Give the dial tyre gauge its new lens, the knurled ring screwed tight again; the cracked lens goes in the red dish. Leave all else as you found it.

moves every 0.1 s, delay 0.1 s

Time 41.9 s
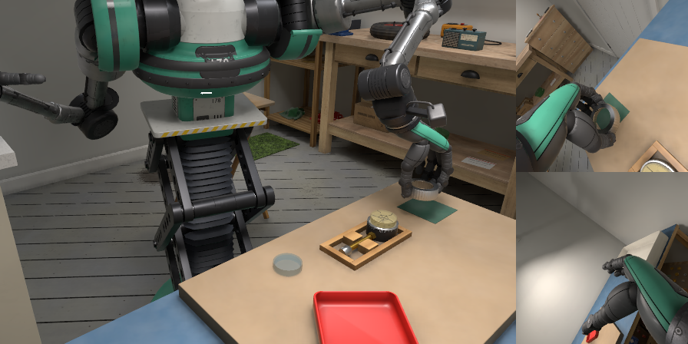C525 R414536403592490463462496408096t515488623i521606624m504606625r487607622l472604602e401581517 L581586424499600500407499464051t515486624i521420625m504420625r488426622l472424609e590506486

L510521508500505500500
L504518503e504513503
L501513501500501499500e502514499
L500507500
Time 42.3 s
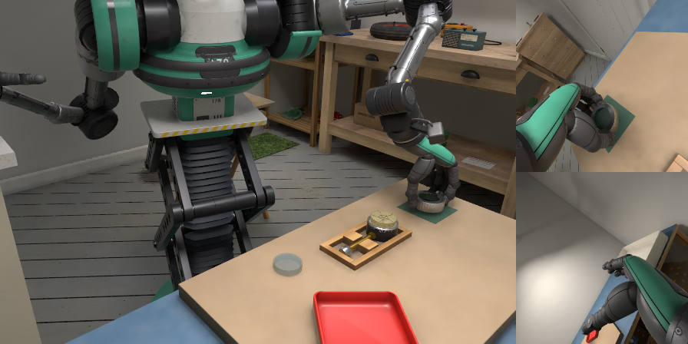C525 R414536403592490463462496408096t515488623i521606624m504606625r487607622l472604602e401581517 L586594428499600500404499472051t516486625i521420625m504420625r488426622l472424609e593510491

Lt501472494
Lt501470493i499518497m501509498
Lt501469492i499519497
Lt500476495i500514498m501507498
Lt500492500i500505500m500503500
Lt500501500i500499500m500499500r500499500l500499500
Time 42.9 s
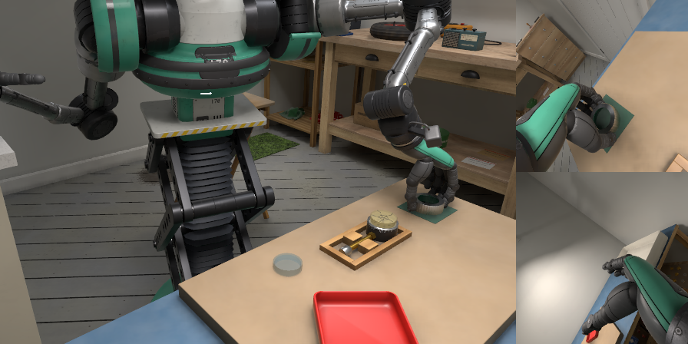C525 R414536403592490463462496408096t515488623i521606624m504606625r487607622l472604602e401581516 L586595428501600499404500473051t516486624i521420625m504420625r488426622l472424609e594512491

Lt500502500i500499500m500499500r500498500l500498500
Lt500502500i500498500m500498500r500497500l500497500
Lt500502500i500497500m500497500r500497500l500497500
Lt500507500i500493500m500493500r500493500l500493500
Li500491501m500492501r500490500l501492500
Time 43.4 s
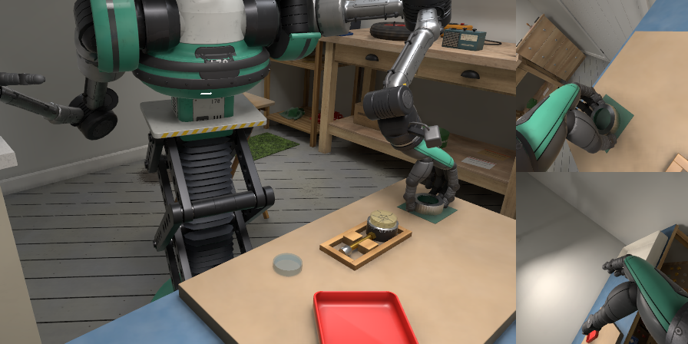C525 R414536403592490463462496408096t515488623i521606624m504606625r487607622l472604602e401581516 L586595428501600499404500473054t516488624i521419625m503419625r488423622l472421609e594512491

Lt500508500i500491501m501492501
Lt499502500i500490500m501494501
L502503501t499499500m501495500
L502492501500500501500i500493499l500499500
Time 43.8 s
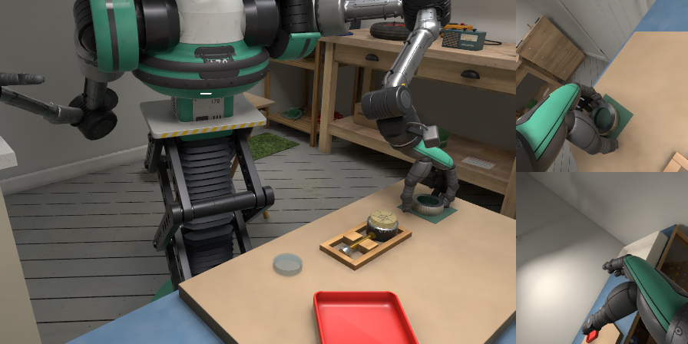C525 R413536403592490463462496408096t515488623i521606624m504606625r487607622l472604602e401581517 L585595428501600500404501473068t515495624i521413626m504412625r488413622l473413609e593512491

L500477500498501501500t500498500i500499500m500496501
L493462495493505500500i500505500m500502500l500499500
L484459489488510498500i500507500m499505500e504484515
L472471480481515497500i500505500e501487510
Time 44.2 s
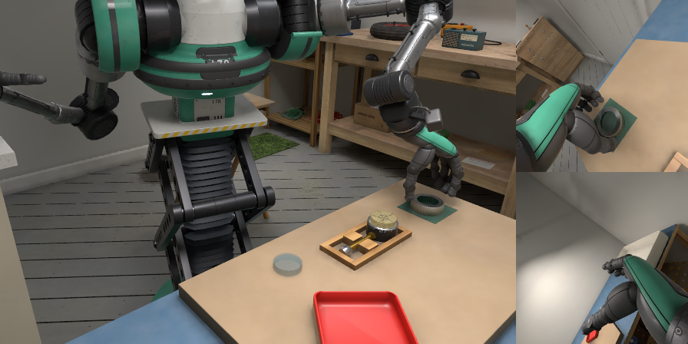C525 R414536403592490463462496408096t515488623i521606624m504606625r487607622l472604602e401581516 L585587427501600496403499476069t515493624i521409625m505409625r488413622l473412609e595509494

L464487474475518497500e501497504
L462499473475519499500m500501500e503512504
L466502474476518500500e504519502
L470504478479516501500e505523503
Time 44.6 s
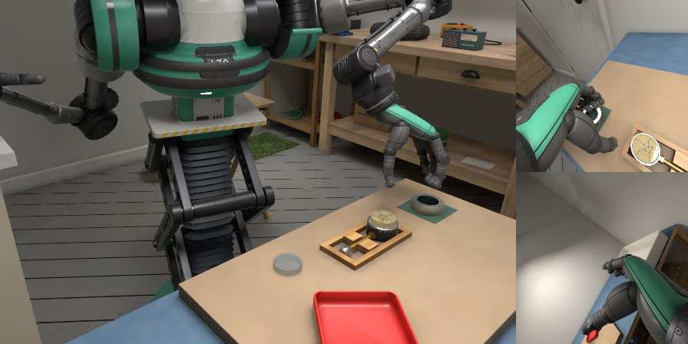C525 R414536403592490463462496408096t515488623i521606624m504606625r487607622l472604602e401581516 L571579417499594465400499500065t515493624i521413625m504413625r488413622l473411609e595507497

L475504482482513502500e504522503
L483507488486510502500e504522506
L489510492489508502500e504522508
L495508496
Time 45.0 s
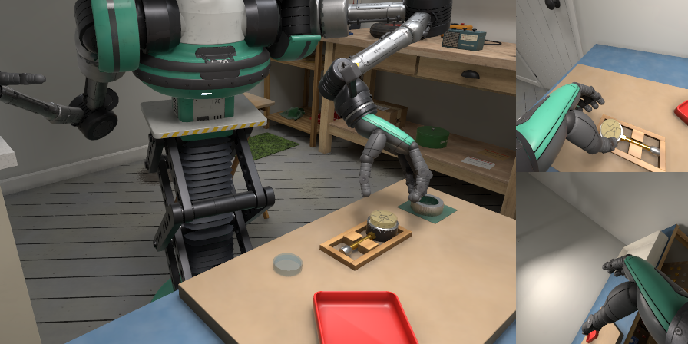C525 R414536403592490463462496408096t515488623i521606624m504606625r487607622l472604602e401581516 L560580408488582444402500520064t515493624i521413625m504414625r488413622l473411609e597516498

hold
L500500500499500500500
hold
hold
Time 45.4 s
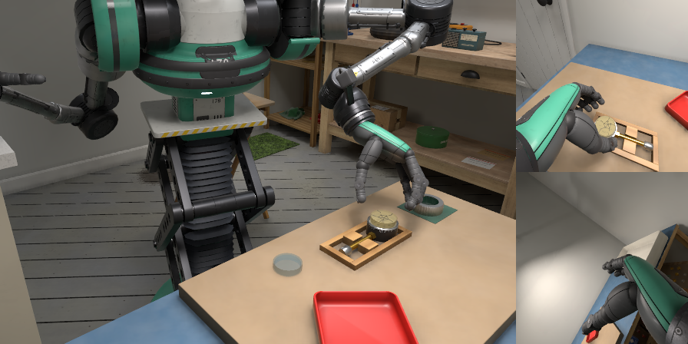C525 R414536403592490463462496408096t515488623i521606624m504606625r487607622l472604602e401581517 L559582407485579441403500524064t515493624i521413625m504414625r488413622l473411609e598520499

hold
Lt500502500i499497501m500505499r500501499
Lt500508501i498491501m500522490r500517495l501507501
Lt500515500i496487500m501535472r501539478l504532497
Lt500516498i495486498m502534460r502541459l506549475
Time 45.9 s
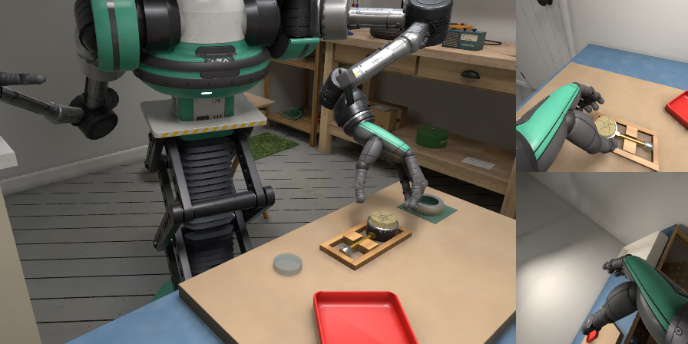C525 R414536403592490463462496408096t515488623i521606624m504606625r487607622l472604602e401581517 L559582407485579440403500524065t515496625i520409626m504422622r488418620l473413609e598520499

Lt500511498i496491498m502519463r502527456l505538455
Lm501507478r501509471l502516459
Ll500500478
Lm500500497r501500497l500498493
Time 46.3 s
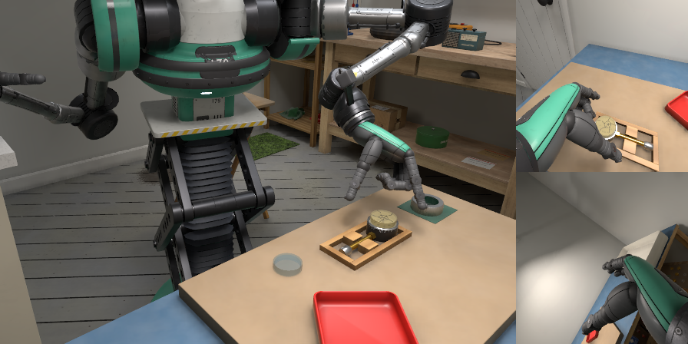C525 R414536403592490463462496408096t515488623i521606624m504606625r487607622l472604602e401581517 L559582407485579440403500524071t515512623i515396624m506456578r490460573l479463568e598520499

L500501500t500498501i500503501r500499496l500499496
L500506499t500492501i500508501
L501511498t500487501i500512501
L501515497t500487501i500510500r500500499
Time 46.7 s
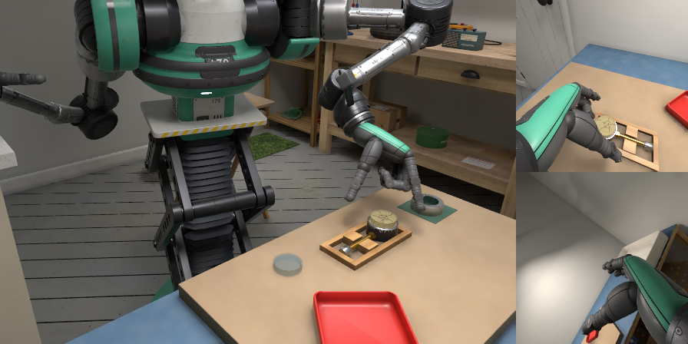C525 R414536403592490463462496408096t515488623i521606624m504606625r487607622l472604602e401581517 L559583407485579440403500524067t515510624i515400626m506456575r490460567l478461560e598520499

L501515498e500514499
L500513499i500507499e500514500
L501510499t500497498i500510499
L500505499t500492499i500511500
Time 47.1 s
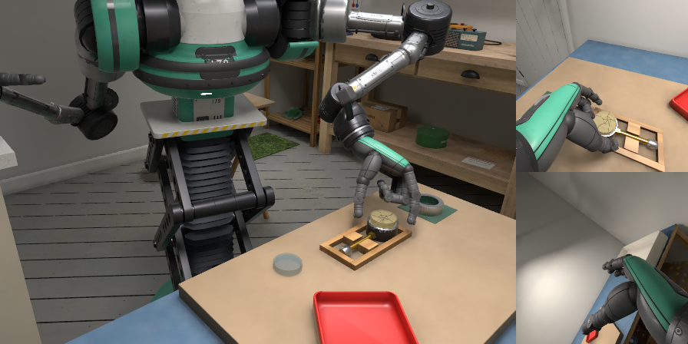C525 R414536403592490463462496408096t515488623i521606624m504606625r487607622l472604602e401581516 L559590406485579441403500524048t515496625i515412626m506456575r490460566l478461560e597525498

L500503500t500490500i500512500
Lt500489500i500507500
Lt500489500i500505500
Lt501500500
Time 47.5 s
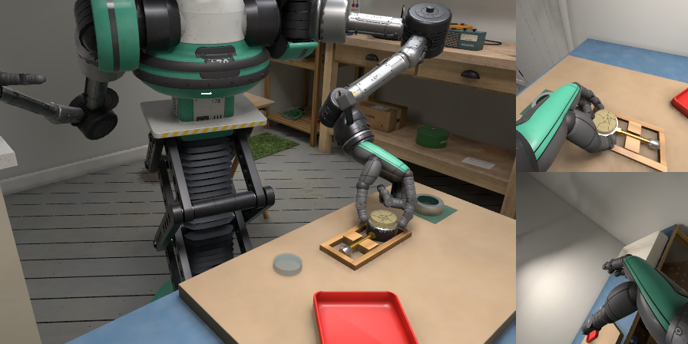C525 R414536403592490463462496408096t515488623i521606624m504606625r487607622l472604602e401581516 L559591406485579440403500524032t515488625i515425625m506456575r490460566l478461560e597526498

Lt501496500i501509499m500500498r500500498l501500499
Lt500490499i501515497m500500497r500500497l501500497
Lt500487498i502515497m500500497r500500497
Lt500484498i502515497m500500497r500500497l501500497
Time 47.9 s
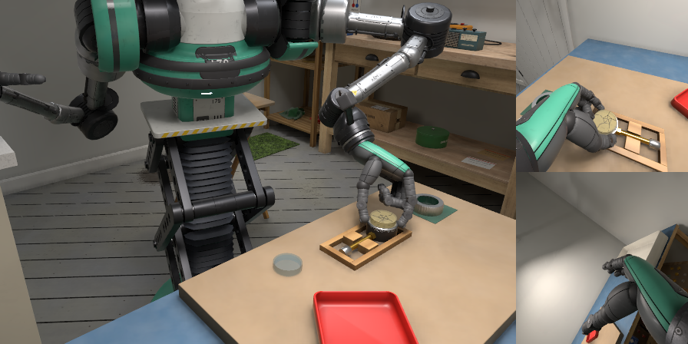C525 R414536403592490463462496408096t515488623i521606624m504606625r487607622l472604602e401581516 L559591406485579440403500524031t516487625i515427625m506456573r490460565l479461558e597526498

Lt499487498i501512498m500500497r500500497
Lm500500497r500500497l501500498
Lt498488499i500512498m500500497r500500497l500500498
L500501500500501500500t499487498i501514497m500500497l500500498
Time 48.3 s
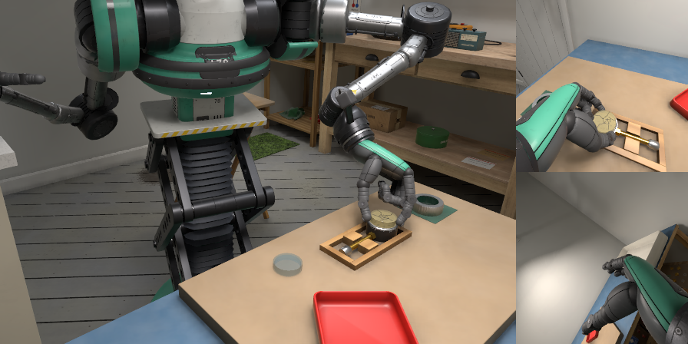C525 R414536403592490463462496408096t515488623i521606624m504606625r487607622l472604602e401581516 L559590406486579440403500524025t516483624i516430625m506456568r490460561l479461555e597526498

L499491498501504500500t499485498i501515497m500500497r500499498l500499498
L497481493501509500500
L491480476501517500500i502515496m500499497r500499498l500499499
L485487459501524500500e496489488
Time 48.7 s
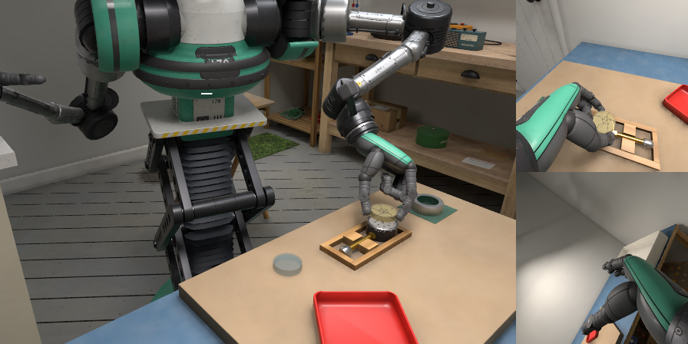C525 R414536403592490463462496408096t515488623i521606624m504606625r487607622l472604602e401581516 L558585404480579442405500532025t514483624i515431625m506456565r490460558l479460553e598524500

L481493448502529499500e492489477
L480495444501531499500t502484498r500499499l500499499e488490471
L480498444501531499500e484491466
L480498445501530499500e478488461
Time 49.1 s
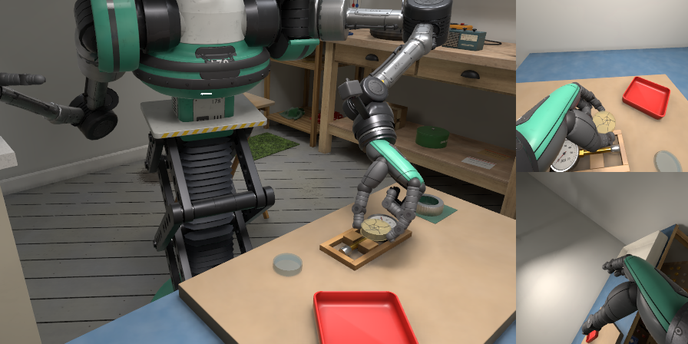C525 R414536403592490463462496408096t515488623i521606624m504606625r487607622l472604602e401581517 L549583383460581457426500567026t514484624i515431625m506455563r490459557l478459552e595520491

L482500453501526499500i502514497r499499499e476489463
L486499461500521499500e476493467
L488500465499519499500e478504472
L488499466499518499500e478518473
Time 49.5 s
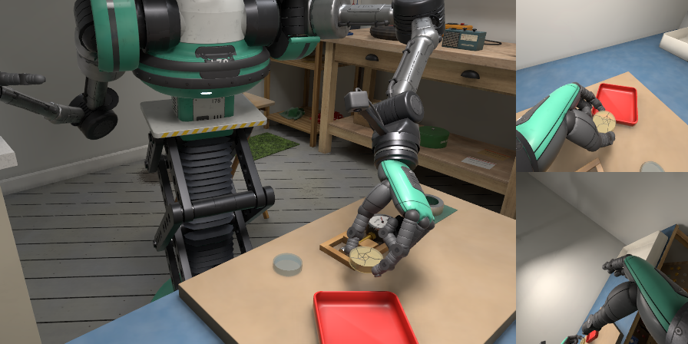C525 R414536403592490463462496408096t515488623i521606624m504606625r487607622l472604602e401581517 L541583366450583475454499589025t515483625i515431626m506455563r490458556l478458551e585516476

L488500465499517499500e476532475
L488500467499517499500t501486497r500499500e471538474
L488502470500516499500
L489502473500514500500
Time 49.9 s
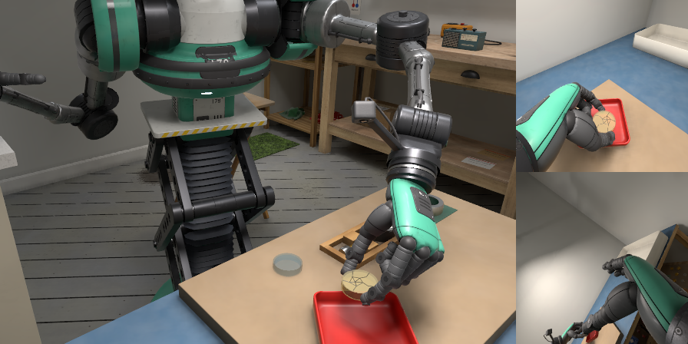C525 R414536403592490463462496408096t515488623i521606624m504606625r487607622l472604602e401581517 L536583352446583488478500597025t515483624i515431626m506455563r490458556l478458551e574527466

L492505481499511500500
L496508489499509499500
L498509494499507499500
L498507498500505500500e460500487
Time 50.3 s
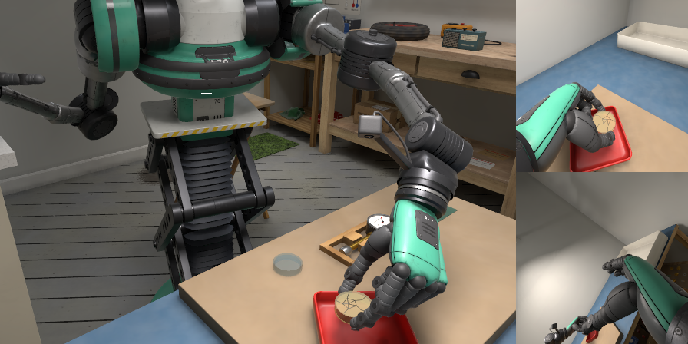C525 R414536403592490463462496408096t515488623i521606624m504606625r487607622l472604602e401581517 L533585346445584496492500600025t515483624i515431626m506455563r490457556l478458551e556535456

Le478499494
hold
hold
hold
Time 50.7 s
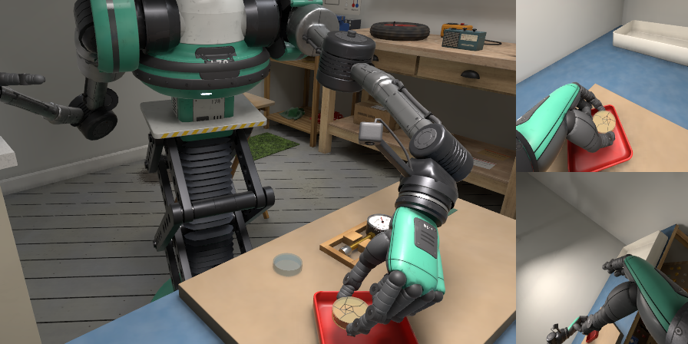C525 R414536403592490463462496408096t515488623i521606624m504606625r487607622l472604602e401581516 L533587346445584498496500600025t515483624i516431626m506455563r490457556l478458551e545535453

hold
L500505505500502500500
L500510510500503500500
L501515510
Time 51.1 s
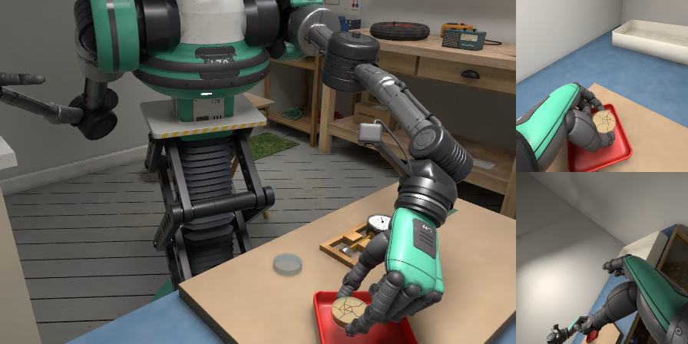C525 R414536403592490463462496408096t515488623i521606624m504606625r487607622l472604602e401581516 L532588346445584499497500600025t515483624i516431626m506455563r490457556l478458551e547535453

L500516505500501500500
L499514500e481508495
L498510499e477505494
L499507501e486502496
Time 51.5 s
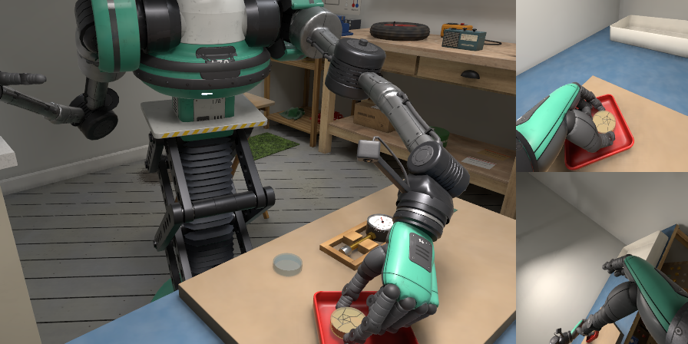C525 R414536403592490463462496408096t515488623i521606624m504606625r487607622l472604602e401581516 L533594349445584500500500600025t515483624i516431626m506455563r490457556l478458551e550538455

Le495500499
L500502501500500500500
L500502500
hold
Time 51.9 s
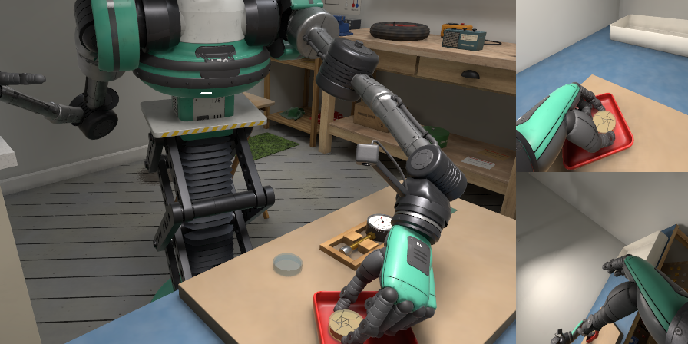C525 R414536403592490463462496408096t515488623i521606624m504606625r487607622l472604602e401581517 L532595349445584500499500600025t515483624i516431626m506455563r490457556l478458551e546539454

hold
Lt501489499i501512497
Lt500496500i500504500
Lt500501500i500499500
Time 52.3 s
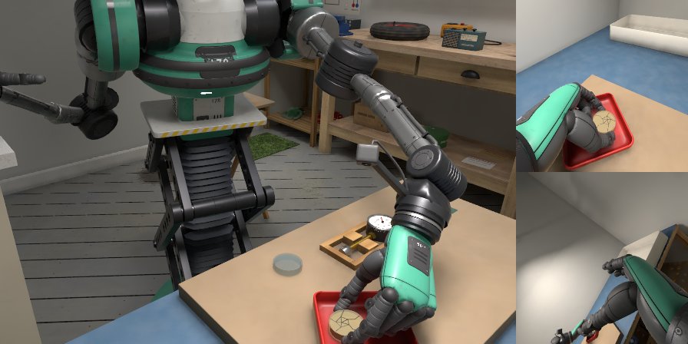C525 R414536403592490463462496408096t515488623i521606624m504606625r487607622l472604602e401581517 L532595349445584500499500600026t516484624i516431626m506455563r490457556l478458551e546539454

Lt500501500i500498500
Lt500501500i500497500
Lt500502500i500497500
Lt499505500i500492500m500500502r500501501l500501501
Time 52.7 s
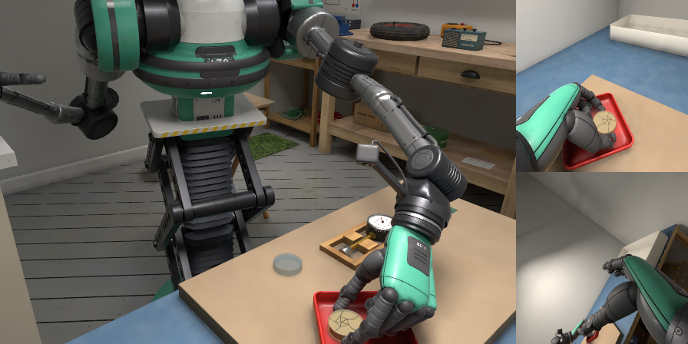C525 R414536403592490463462496408096t515488623i521606624m504606625r487607622l472604602e401581517 L532595349445584500499500600029t516486624i516429626m506455563r490457556l478458551e546539454

Lt499511500i500483500m500501505r500502504l500501504
Lt498511499i499482499m500500506r500501503l500501503
Lt498509500i499486499m500500506r500501507l501501505
L500499500t498505500i498493499m500500506l501501504e506500501
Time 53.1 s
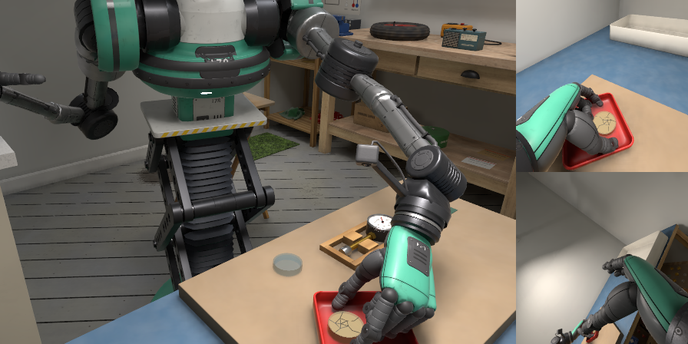C525 R414536403592490463462496408096t515488623i521606624m504606625r487607622l472604602e401581517 L532595349445584500499500600045t516495624i516414625m506456568r490459560l478460554e546539454

L500488500t499499500i499500500m500501505r500501505l501501504
L500476503t500492500i500508500m500501502r500500501
L496473512500501501500t501485500i501516500m500500497r500499497l500499498
L491479522500501502500t501485499i501516499m500500497r500500497l501500497
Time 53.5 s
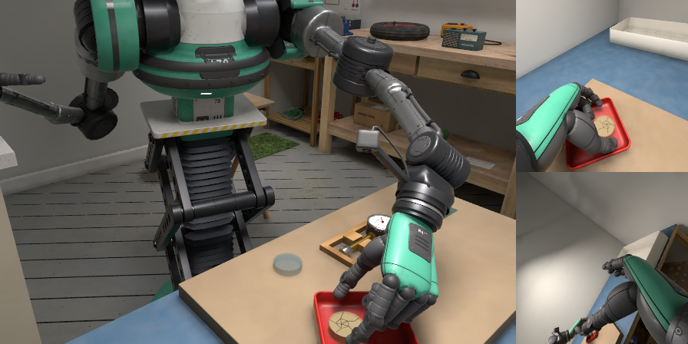C525 R414536403592490463462496408096t515488623i521606624m504606625r487607622l472604602e401581516 L532589349445584500499500600039t515491625i515418625m506457574r490460565l479461559e554538456

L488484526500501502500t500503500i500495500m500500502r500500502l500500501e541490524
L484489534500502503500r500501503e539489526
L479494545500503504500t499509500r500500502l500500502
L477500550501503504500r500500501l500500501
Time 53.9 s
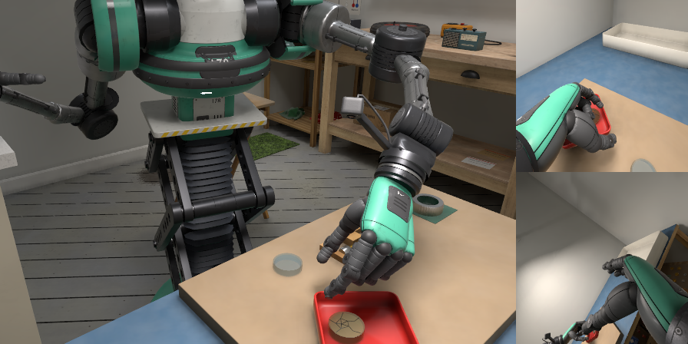C525 R414536403592490463462496408096t515488623i521606624m504606625r487607622l472604602e401581517 L527583362443582500501500600037t515489625i515417625m506457574r490460565l478461559e573533466

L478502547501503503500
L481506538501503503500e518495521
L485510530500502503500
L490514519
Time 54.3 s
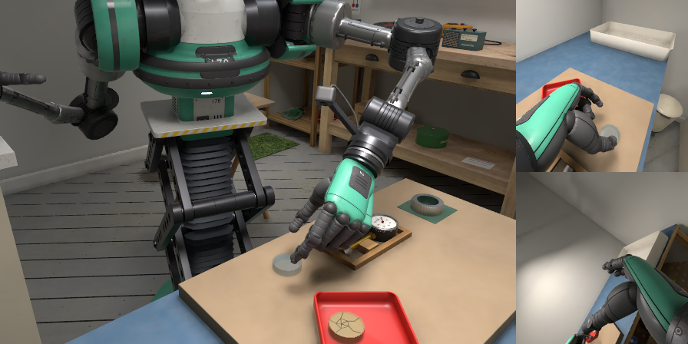C525 R414536403592490463462496408096t515488623i521606624m504606625r487607622l472604602e401581516 L520584378440580502504500600040t515491624i515416625m506457575r490460566l478461559e585531477

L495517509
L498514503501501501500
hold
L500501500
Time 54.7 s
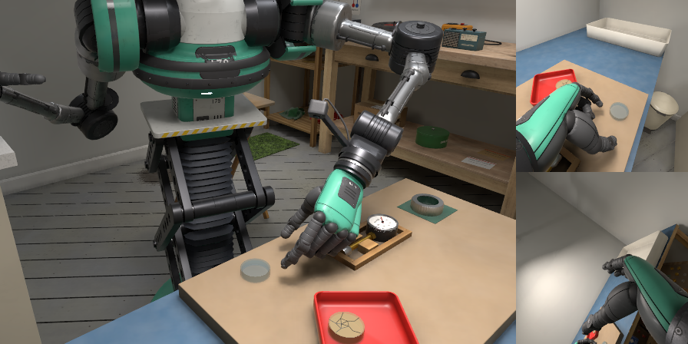C525 R414536403592490463462496408096t515488623i521606624m504606625r487607622l472604602e401581516 L517590384438579503505500600040t515491624i515416625m506457575r490460566l478461560e586533480

hold
hold
L494497497
L486494494
L481494491
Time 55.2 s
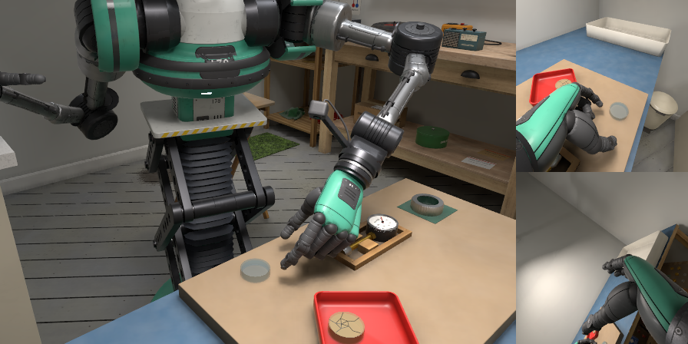C525 R414536403592490463462496408096t515488623i521606624m504606625r487607622l472604602e401581517 L516590383438578504506500600040t515491624i515416625m506457575r490460566l478461560e586533479

L480499490
L482503491
L486505494
L492504496
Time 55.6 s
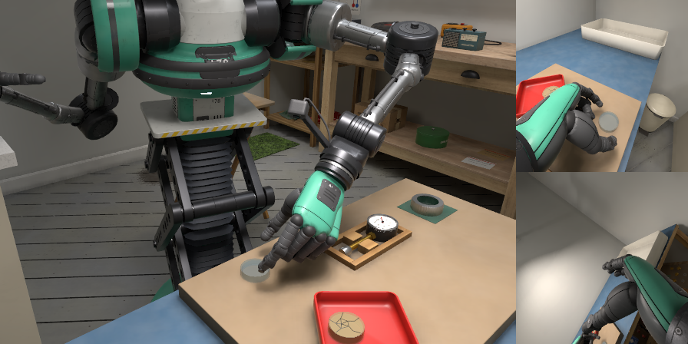C525 R414536403592490463462496408096t515488623i521606624m504606625r487607622l472604602e401581517 L508589380438579504506500600040t515491624i515416625m506457575r490460566l478461560e581533474

hold
L499500500
hold
hold
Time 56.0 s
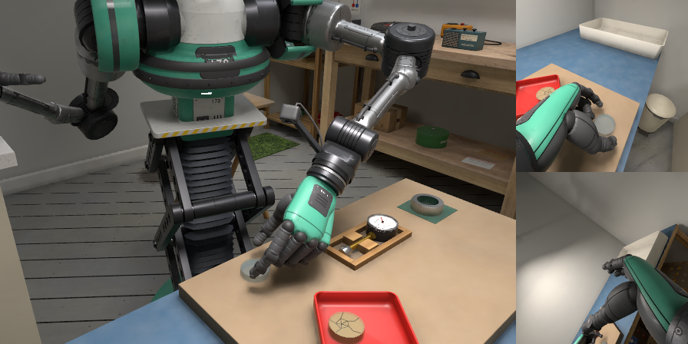C525 R414536403592490463462496408096t515488623i521606624m504606625r487607622l472604602e401581517 L506591379438579504506500600040t515491624i515416625m506457575r490460566l478461560e580533472

L500502500e499497498
L500507499
L499511499
L499513499
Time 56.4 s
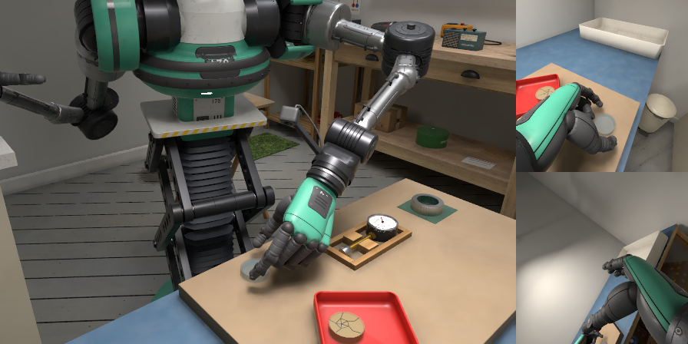C525 R414536403592490463462496408096t515488623i521606624m504606625r487607622l472604602e401581517 L506592379438579504506500600040t515491624i515416625m506457575r490460566l478461560e580533472

L500510500
L500507500
L500503500
hold
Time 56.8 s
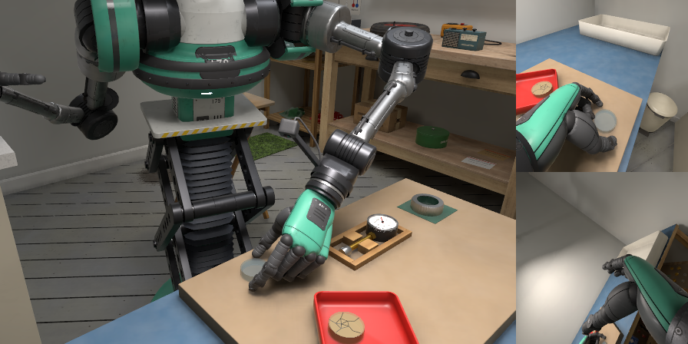C525 R414536403592490463462496408096t515488623i521606624m504606625r487607622l472604602e401581516 L506596378438578503506500600040t515491624i516416625m506457575r490460566l478461560e579536471

Li499499500
hold
Lt499497500i499501500
Lt500492500i500507500
Lt500488500i500512500
Lt500489500i500512500
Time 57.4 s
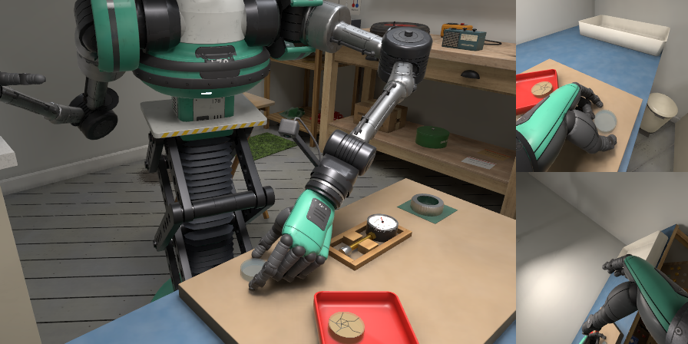C525 R414536403592490463462496408096t515488623i521606624m504606625r487607622l472604602e401581517 L506596378438578503506500600035t516487624i515419625m506457575r490460566l478461560e579536471

Lt500498500i500503500
Lt499494499i500507499m500500498r500500498l501500498
Lt500488498i501512498m500500497r500500497
Lt500487498i501513498m500500497r500500497l501499497
Lt500486498i501515497m500500497r500500497
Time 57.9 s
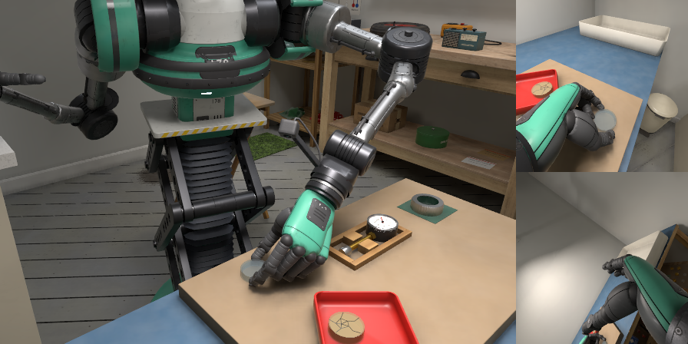C525 R414536403592490463462496408096t515488623i521606624m504606625r487607622l472604602e401581517 L506596378438578503506500600024t516480624i516426625m506456573r490460564l479461558e579536471

Lm500500497r500500497l501500498
L500493501500499500500i501515497m500500497r500500497l500500498
L501481501500497499500m500500497r500500497l500500498
L508472505501491499500t500489498i501512498m500500497l500500498
